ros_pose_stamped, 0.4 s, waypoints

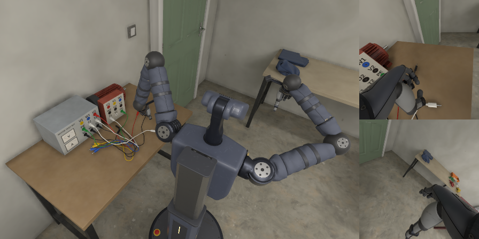R 507 -187 396, 0 0 -100, 100 0 0, 96, tips 15 -12 123, 21 106 124, 4 106 125, -13 107 122, -28 104 102. L 303 500 105, 16 -28 -95, -70 -71 9, 6, tips 18 -32 106, 18 -62 108, 6 -43 74, -10 -40 66, -22 -39 59. Base. Camera -583 -149 1107, 66 32 -68, 49 -87 7
right_pose: {position: {x: 0.5068, y: -0.1868, z: 0.3960}, orientation: {x: -0.707, y: -0.707, z: 0.000, w: 0.001}}
right_gripper: {position: 0.0960}
right_thumb: {thumb_x: 0.0149, thumb_y: -0.0121, thumb_z: 0.1231}
right_index: {index_x: 0.0211, index_y: 0.1057, index_z: 0.1242}
right_middle: {middle_x: 0.0039, middle_y: 0.1063, middle_z: 0.1253}
right_ring: {ring_x: -0.0125, ring_y: 0.1067, ring_z: 0.1216}
right_little: {little_x: -0.0281, little_y: 0.1044, little_z: 0.1022}
left_pose: {position: {x: 0.3028, y: 0.4996, z: 0.1048}, orientation: {x: 0.914, y: -0.370, z: 0.130, w: 0.102}}
left_gripper: {position: 0.0058}
left_thumb: {thumb_x: 0.0176, thumb_y: -0.0320, thumb_z: 0.1062}
left_index: {index_x: 0.0182, index_y: -0.0622, index_z: 0.1080}
left_middle: {middle_x: 0.0062, middle_y: -0.0433, middle_z: 0.0743}
left_ring: {ring_x: -0.0100, ring_y: -0.0402, ring_z: 0.0664}
left_little: {little_x: -0.0217, little_y: -0.0387, little_z: 0.0594}
base: {forward: 0.0000, left: 0.0000, turn_left: 0.000}

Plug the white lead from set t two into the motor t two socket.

right_pose: {position: {x: 0.5056, y: -0.1859, z: 0.3968}, orientation: {x: -0.707, y: -0.707, z: 0.000, w: 0.001}}
right_thumb: {thumb_x: 0.0149, thumb_y: -0.0120, thumb_z: 0.1231}
left_pose: {position: {x: 0.2761, y: 0.4904, z: 0.0347}, orientation: {x: 0.816, y: -0.569, z: 0.087, w: 0.061}}
left_gripper: {position: 0.0057}
left_thumb: {thumb_x: 0.0173, thumb_y: -0.0313, thumb_z: 0.1059}
left_index: {index_x: 0.0184, index_y: -0.0623, index_z: 0.1075}
left_middle: {middle_x: 0.0062, middle_y: -0.0434, middle_z: 0.0750}
left_ring: {ring_x: -0.0108, ring_y: -0.0403, ring_z: 0.0660}
left_little: {little_x: -0.0215, little_y: -0.0386, little_z: 0.0593}
base: {forward: -0.0001, left: 0.0000, turn_left: 0.000}
